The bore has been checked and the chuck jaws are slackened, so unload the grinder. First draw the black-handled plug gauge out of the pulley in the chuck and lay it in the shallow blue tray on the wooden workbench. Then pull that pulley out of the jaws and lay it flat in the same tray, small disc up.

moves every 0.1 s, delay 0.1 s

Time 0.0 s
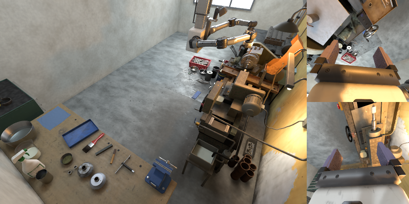C544 R758694657501600500579499439094e678662640 L807695752501600497400501492094e776665828

hold
B500497505
B500490518
B500481535
B499473550
B498467561
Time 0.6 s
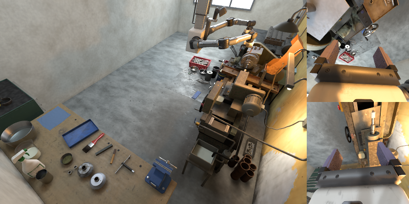C544 R762694661501600500583499445094e683662639 L804695759501600497401501485094e771665831

B497464566
B495464566
B494468560
B494474550
B495482535
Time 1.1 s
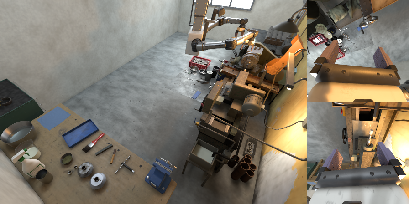C544 R771694675501600500594499466094e700662636 L790695780502600497407501463094e741665843

B497491518
hold
hold
hold
hold
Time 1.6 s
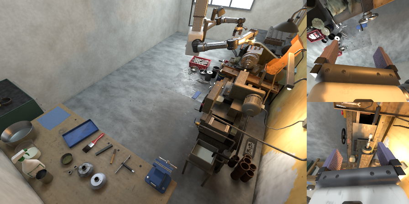C544 R773694679501600501595499470094e704662636 L786695785502600497409501458094e731665845

hold
hold
R504506500502501499460
R508513500505502498460
R512521499508503497460
R517528499510504495460
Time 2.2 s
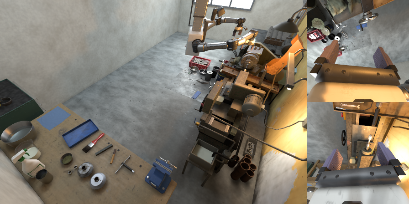C544 R774697679502600504595499469093e704664635 L786695785502600497409501458094e731665845

R522536499512506494468
R524541498515507493500
R525542498516507493500
R526542498515507493500
R526542499515507493500
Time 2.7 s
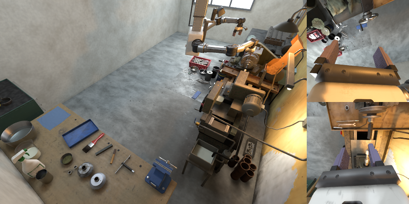C544 R787718678516594529590498457052e706683631 L786695785502600497409501458094e731665845

R525541499515506493500
R522536498514506493500
R519530498511505494500
R514521499508504496500
R510514500506502497500
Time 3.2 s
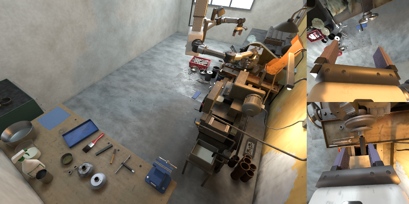C544 R798736677529584546585499448052e707697631 L786695785502600497409501458094e731665845

R505507500
hold
hold
hold
R502509503
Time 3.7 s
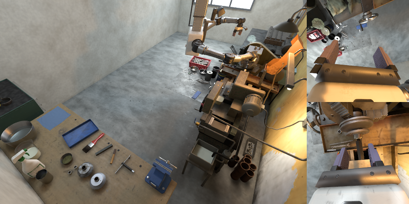C544 R801740677532580550585500447052e707701633 L786695785502600497409501458094e731665845

R504518506499500501500
R505527508
R506530507
R504528505
R502521503
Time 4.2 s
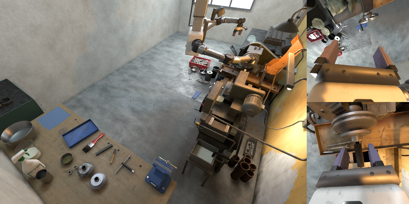C544 R803751680531581550585500447052e709706638 L786695785502600497409501458094e731665845

R501511501
hold
R500499500
hold
hold
hold
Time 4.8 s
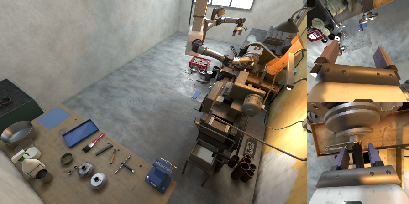C544 R803755681531581550585500447052e710709639 L786695785502600497409501458094e731665845

R500500500500500500460
R500500500500500500460
R500500500500500500460
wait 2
R500500500500500500460
R500500500500500500466
hold
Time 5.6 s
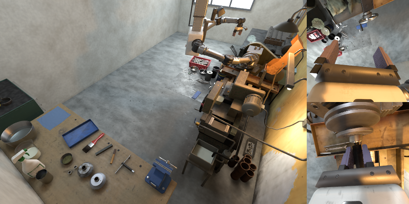C544 R803755681531581550585500447022e710709639 L786695785502600497409501458094e731665845

hold
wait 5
R498500497
R496501494
R494501490
R492501487
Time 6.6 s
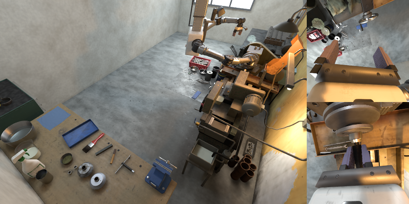C544 R802756679532581550585500447021e709709638 L786695785502600497409501458094e731665845

R491501486
R491501486
R492501487
R493501488
R495500491
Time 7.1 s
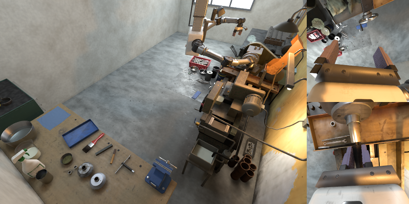C544 R798756672531581549585500447021e704709631 L786695785502600497409501458094e731665845

R496500495
R494498500500500500500
R490498504e494494490
R482496509
R476492511500501500500
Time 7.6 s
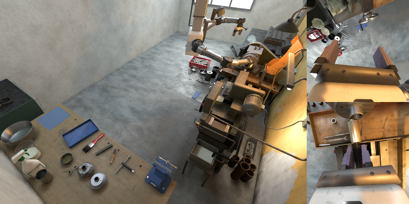C544 R793756672531581549584500446021e702709627 L786695785502600497409501458094e731665845

R475480502500504501500
R477467491500507501500
R480458482499509501500
R481456478499510501500
R482455477499510501500
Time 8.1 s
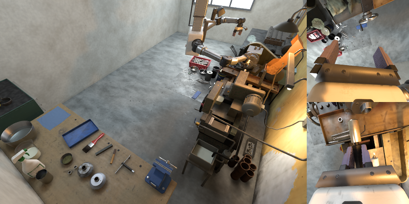C544 R781742669536582544578500437021e692700614 L786695785502600497409501458094e731665845

R483455476499510501500
R483456477499510501500
R484459479499509501500
R486464482500508501500
R488471485500506501500
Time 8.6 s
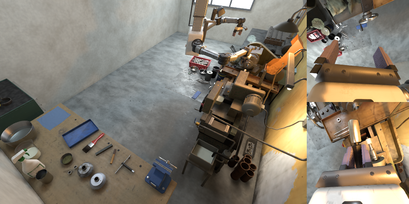C544 R771717656542584535564500423021e679686603 L786695785502600497409501458094e731665845

R492479489500504500500
R495485493499503500500
R498493496
R499497499500501500500
Re499496500
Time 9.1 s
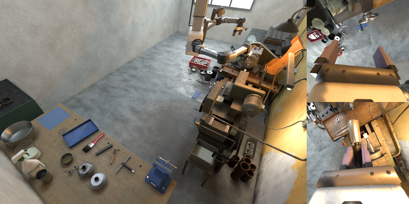C544 R768711653543584532560500420021e676683602 L786695785502600497409501458094e731665845

hold
hold
hold
B499499498
B498497494
B498494490
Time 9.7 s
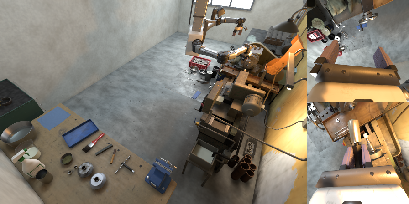C544 R768711653543584532560500420021e675682602 L786695784502600497409501459094e731665845

B497491486
B496488481
B495485477
B494482473
B494479470
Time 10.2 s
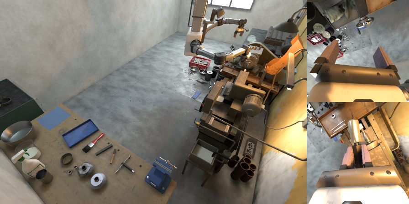C544 R759711640545584530555500417021e664682595 L785695771502600497407501464094e734665834

B493475466
B493472462
R499500499 B493468458
B493464455
B494460453
